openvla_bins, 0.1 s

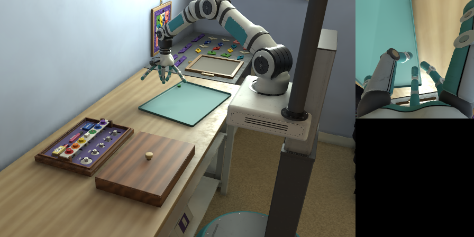R -73 -208 2010, -4 88 47, 7 -47 88, 28, tips 0 -22 147, 112 -36 129, 13 18 147, -12 18 147, -112 -36 129. Base. Camera 866, 4 -88 -48

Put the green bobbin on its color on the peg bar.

141 126 147 126 158 144 45 128 128 128 128 128 128 128 128 128 128 128 128 128 128 128 128 128 128
